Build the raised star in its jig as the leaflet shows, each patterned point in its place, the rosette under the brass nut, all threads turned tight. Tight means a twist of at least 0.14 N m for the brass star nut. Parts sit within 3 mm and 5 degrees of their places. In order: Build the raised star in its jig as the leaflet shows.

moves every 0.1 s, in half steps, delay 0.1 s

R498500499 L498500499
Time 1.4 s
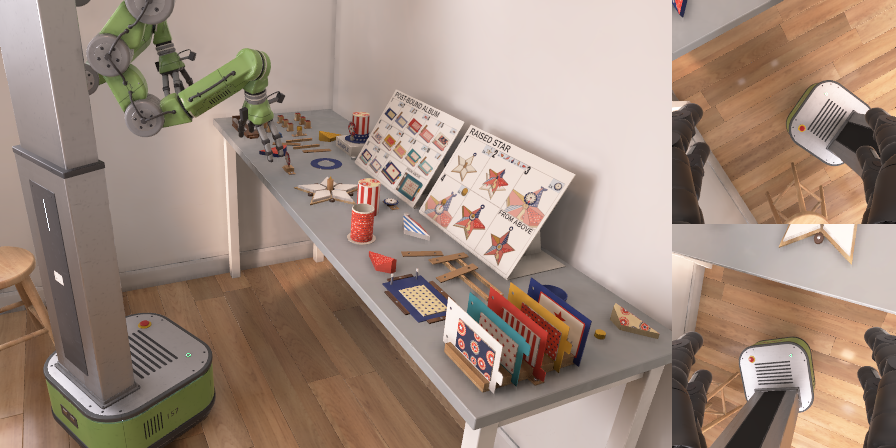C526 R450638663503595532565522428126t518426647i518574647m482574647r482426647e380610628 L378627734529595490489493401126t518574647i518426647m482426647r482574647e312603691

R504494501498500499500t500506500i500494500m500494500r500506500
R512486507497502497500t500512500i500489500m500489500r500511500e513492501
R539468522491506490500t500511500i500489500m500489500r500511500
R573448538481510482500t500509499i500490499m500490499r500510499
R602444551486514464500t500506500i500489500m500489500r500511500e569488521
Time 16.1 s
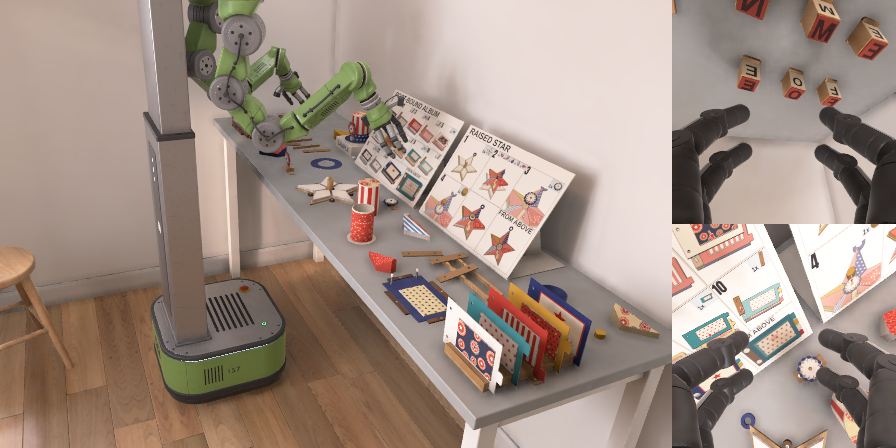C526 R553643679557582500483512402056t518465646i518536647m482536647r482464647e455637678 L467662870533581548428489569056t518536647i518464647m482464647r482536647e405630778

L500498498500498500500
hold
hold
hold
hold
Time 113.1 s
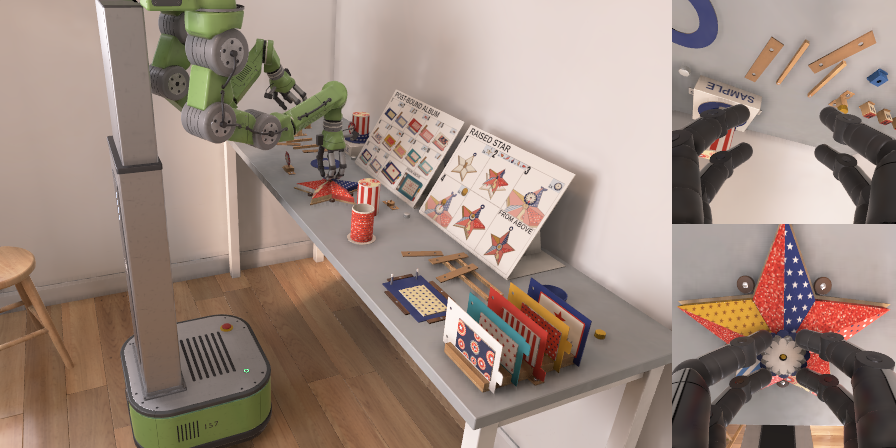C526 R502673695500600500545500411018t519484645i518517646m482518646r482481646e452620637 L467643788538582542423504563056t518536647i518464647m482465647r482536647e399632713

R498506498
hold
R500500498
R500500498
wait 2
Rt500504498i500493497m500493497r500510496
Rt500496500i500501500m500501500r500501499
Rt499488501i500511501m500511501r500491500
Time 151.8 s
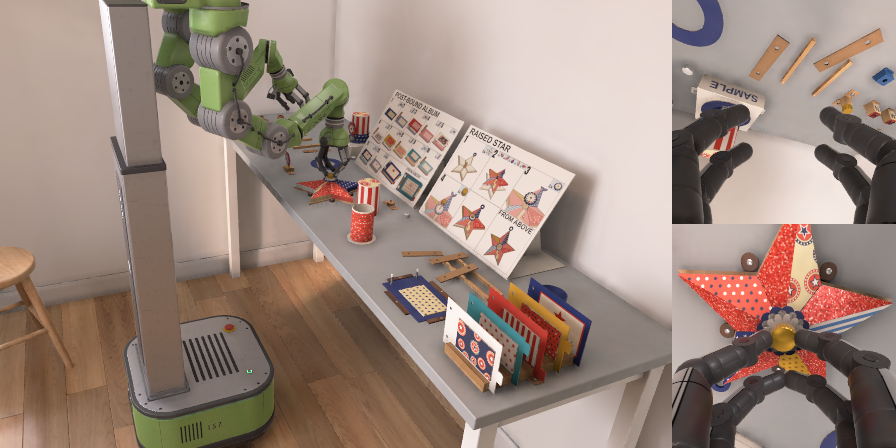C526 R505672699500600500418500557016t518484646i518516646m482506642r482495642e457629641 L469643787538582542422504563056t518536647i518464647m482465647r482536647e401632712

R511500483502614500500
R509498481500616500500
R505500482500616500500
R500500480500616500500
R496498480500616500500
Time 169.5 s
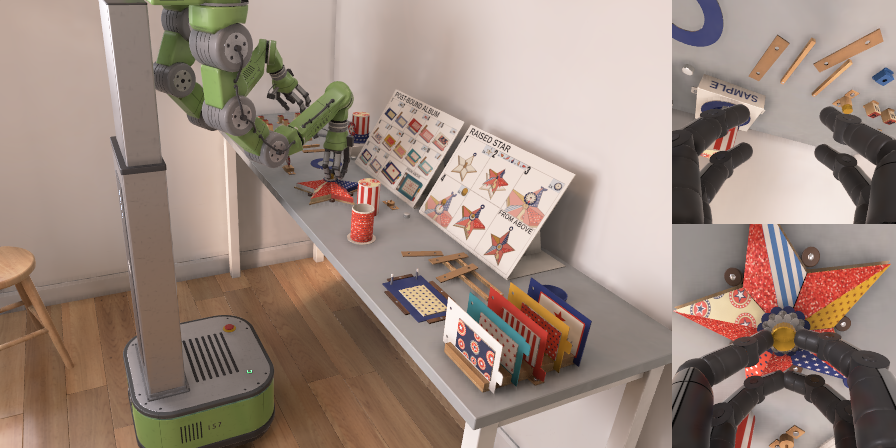C526 R506672693500600500544500590015t518485646i518516646m482505642r482495642e457633638 L469643787538582542422504563056t518536647i518464647m482465647r482536647e401632712

R495500492500548500500
R496500494500542500500
R496500496500530500500
R496498498500516500500
hold
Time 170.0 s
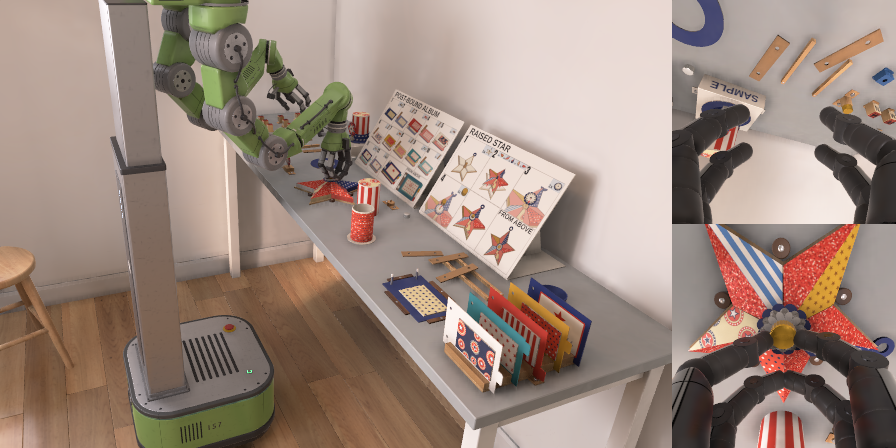C526 R506672691500600500576500566014t518485646i518515646m482505642r482495642e456635637 L469643787538582542422504563056t518536647i518464647m482465647r482536647e402632712

hold
Rt501523489i499469483m500479488r500521488
R496496500t500508497i500488496m500492497r500508497
Rt500499500i500501500m500501500r500499500
Rt500499500
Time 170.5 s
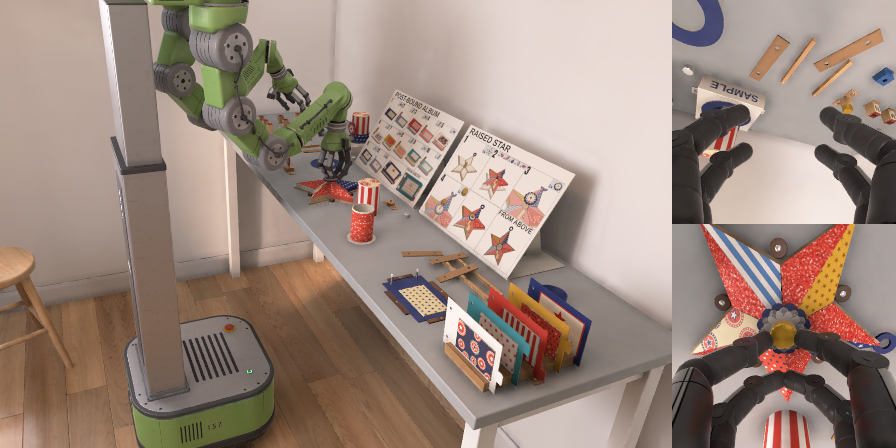C526 R505672691500600500577500564016t518484646i518516647m482505643r482494643e456635637 L469643787538582542422504563056t518536647i518464647m482465647r482536647e401632712

Rt500498499i500501499m500501499r500499499
R498498500t500498500i500501500m500502500r500499500
R498498500500498500500t500497500i500503500m500503500r500497500
Ri500503500
R500498498500496500500i500502500m500503500r500497500
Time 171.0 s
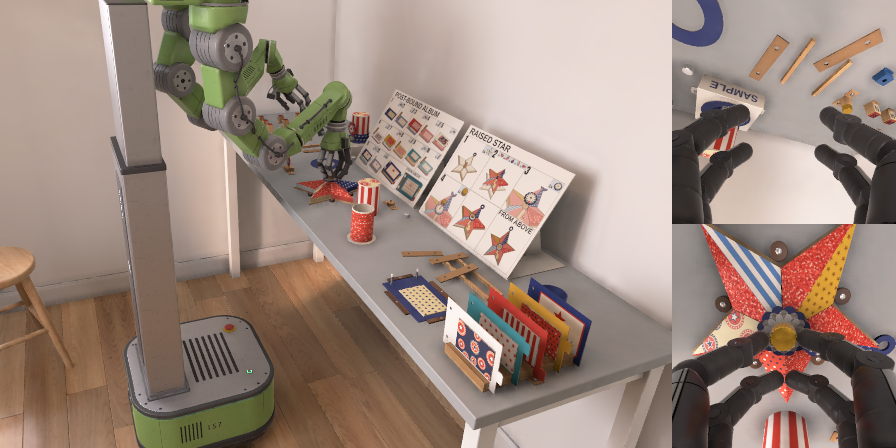C526 R505672691500600500577500564023t518480646i518519647m482509643r482491643e456634637 L469643787538582542422504563056t518536647i518464647m482465647r482536647e401632712

R502498498500492500500t501500500m500507502r500493502
R502500498500486500500t501500500m500509503r500492503
R502500500502482500500m500508503r500492503
R500498500502484500500m500506502r500494502
R500498500500490500500
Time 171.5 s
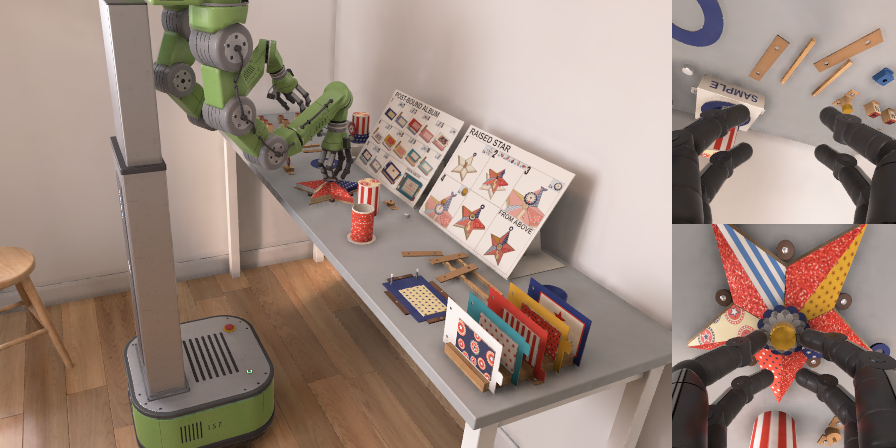C526 R506672692500600501569500572025t518479647i518521647m482518645r482482646e456634637 L469643787538582542422504563056t518536647i518464647m482465647r482536647e401632712

Rm500502501
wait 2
R498498498t500505500i500495500m500495500r500504500
hold
R498500498t500505500i500495500m500495500r500504500
Rt500501500i500498500m500499500r500501500
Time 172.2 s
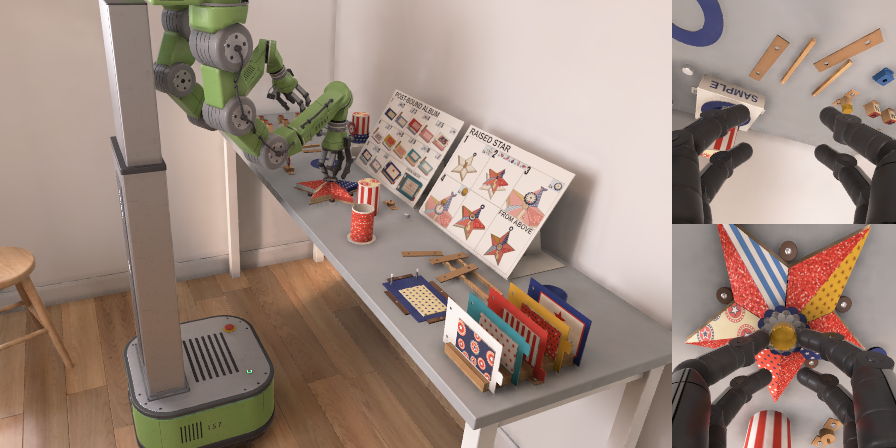C526 R506672692500600500567500574020t518482647i518518647m482518647r482482646e456634637 L469643787538582542422504563056t518536647i518464647m482465647r482536647e401632712

Rt500506497i500491496m500493497r500507497
Rt500511495i500483493m500486494r500514494
Rt500514494i500479491m500483492r500517493
Ri500481492r500512495
Rt500514495i500480492m500492497
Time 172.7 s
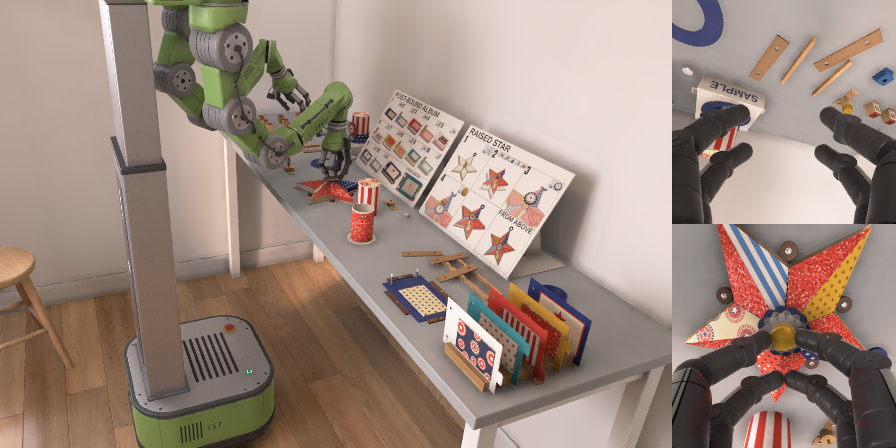C526 R506672692500600500567500574017t518484646i518516646m482506642r482493642e456634637 L469643787538582542422504563056t518536647i518464647m482465647r482536647e401632712

hold
Rt500517493i500476489m500488495r500512495
Rt500526487i500464480m500477486r500523487
Rt500528485i500461477m500474483r500526484
R498500498t500529484i500460475m500473482r500527482
Ri500460476
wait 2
R498500500500502500500
R496500498500506500500
R496500496500516500500
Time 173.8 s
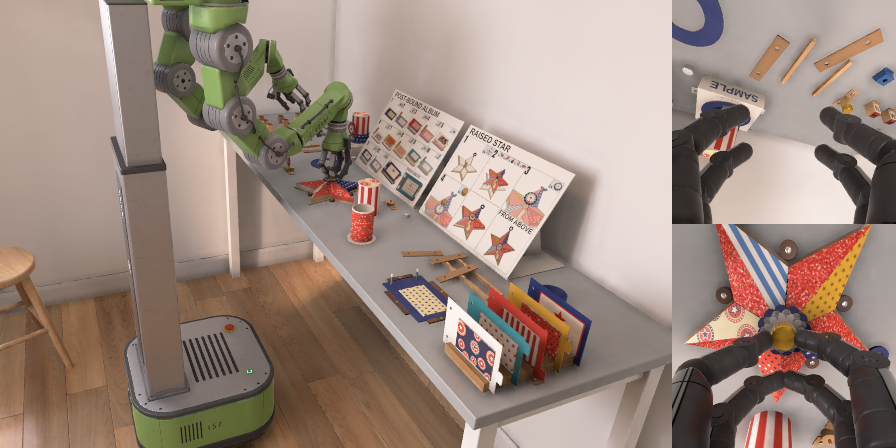C526 R506672692500600500568500573015t518485646i518516646m482505642r482495642e456634637 L469643787538582542422504563056t518536647i518464647m482465647r482536647e401632712

R494500496500526500500
R494500496500532500500
R494500496500530500500
R496500496500522500500
R498500498500512500500
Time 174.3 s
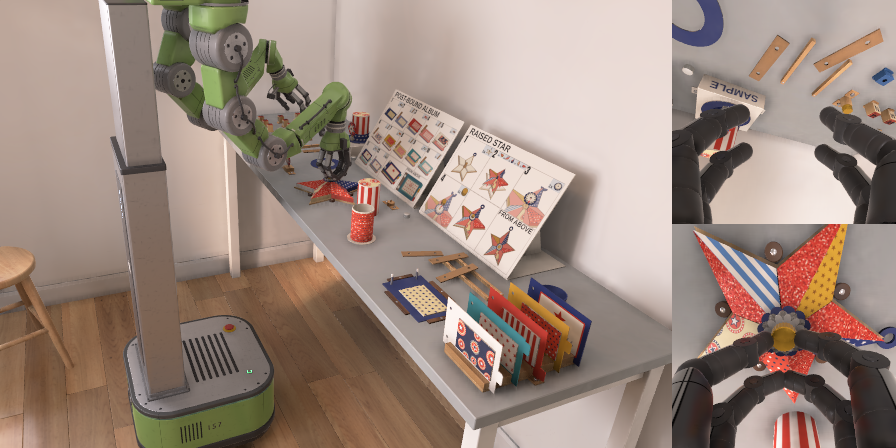C526 R505672691500600500583500556015t518485646i518516646m482505642r482495642e456635637 L469643787538582542422504563056t518536647i518464647m482465647r482536647e401632712

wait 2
R500498498t501522490i499468484m500479488r500521488
Rt500508497i500488496m500492496r500508496
R500496498t500499500i500500501m500501500r500499500
Rt500499500i500501500
Rt500499500i500501500m500501500r500499500
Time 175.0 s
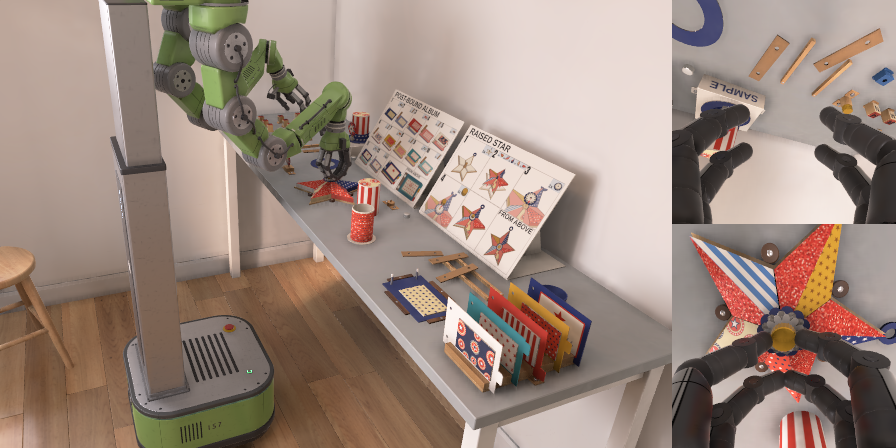C526 R505672691500600500584500554017t517484646i518516647m482506643r482494643e456635637 L469643787538582542422504563056t518536647i518464647m482465647r482536647e401632712

Rt500499499i500502499m500502500r500498500
R498498498t500497499i500503499m500503500r500497500
R498498498500498500500
R498498498500496500500m500504501r500495501
R500500500500492500500t501500500m500508502r500493502
R502500500500486500500t501500501m500509503r500492503
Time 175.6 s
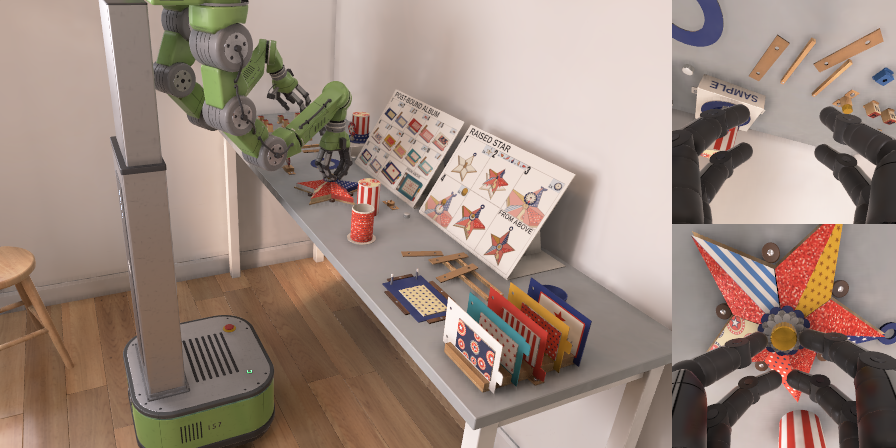C526 R505672691500600500584500555025t517479646i518520646m482510643r482490643e456635637 L469643787538582542422504563056t518536647i518464647m482465647r482536647e401632712

R502498500500482500500i500500501m500508503r500493503
R500498498500484500500r500495502
R500500498500490500500m500503501r500497501
hold
hold
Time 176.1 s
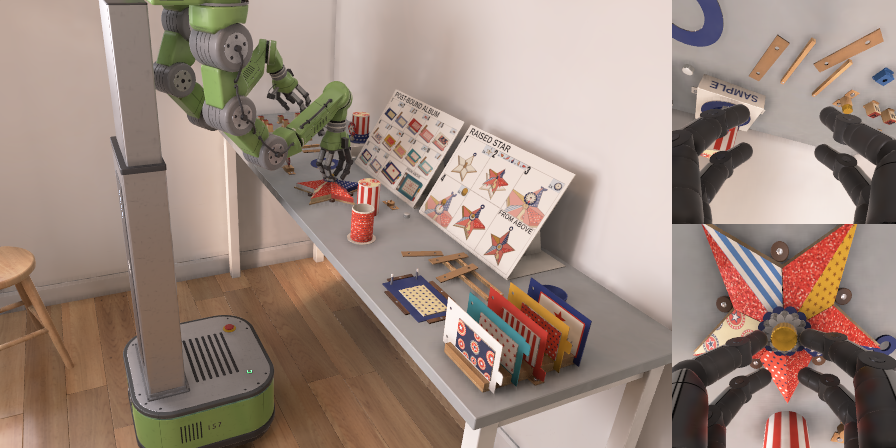C526 R505672691500600500576500565026t518479647i518521647m482520647r482480646e456634637 L469643787538582542422504563056t518536647i518464647m482465647r482536647e401632712

Rr500499500
hold
Rt500503500i500496500m500497500r500502500
Rt500505500i500494500m500495500r500504500
Rt500505500i500494500m500495500r500504500
Rt500502500i500499499m500496500r500504500
Rt500503498i500494497m500496498r500504498
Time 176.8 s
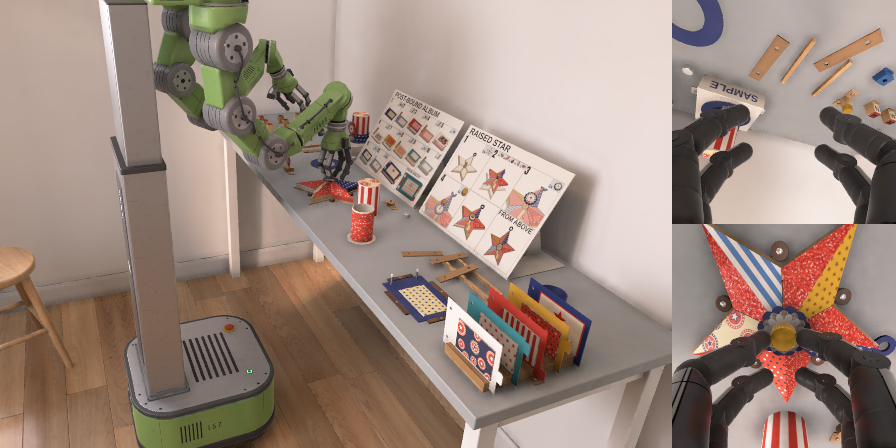C526 R505672691500600500576500565019t518483647i518518648m482516647r482483646e456634637 L469643787538582542422504563056t518536647i518464647m482465647r482536647e401632712

Rt500509496i500486494m500489495r500510496
Rt500513494i500479491m500483492r500516493
Rt500513495i500479492r500514494
Rt500514495
Ri500480492
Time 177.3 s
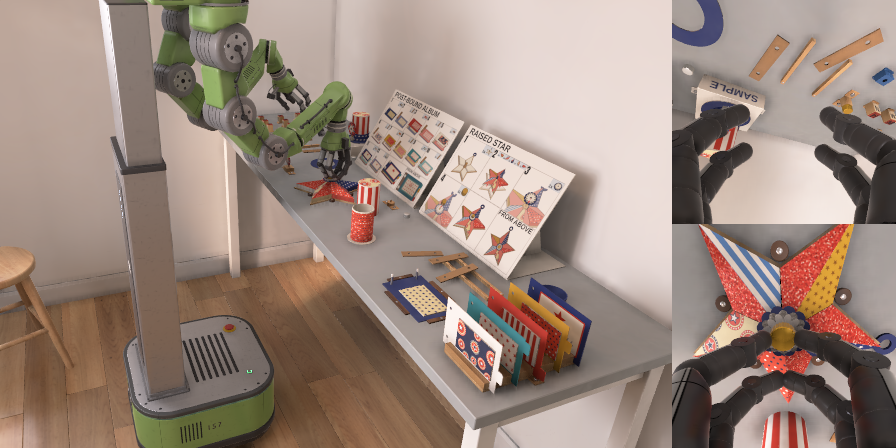C526 R505672691500600500576500565016t518484646i518516646m482505642r482493642e456634637 L469643787538582542422504563056t518536647i518464647m482465647r482536647e401632712

hold
Rt500517493i500476489m500488495r500512495
Rt500525487i500464479m500477486r500523486
Rt500528485i500461476m500474483r500526483
R498500498t500529484i500460475m500474482r500527482
Ri500460475m500474483
hold
